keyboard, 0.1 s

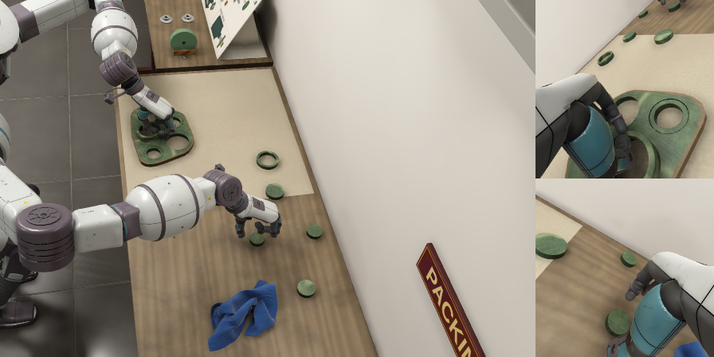R 121 1417 1042, 0 100 0, 100 0 8, 47, tips 21 12 153, 21 105 155, 9 54 93. L -201 1430 1422, 6 100 -2, -98 6 18, 0, tips 24 -45 133, 27 -67 136, 9 -55 80. Base. Camera 1456, 8 75 66, 99 -10 0

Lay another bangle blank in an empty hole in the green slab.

L> f3
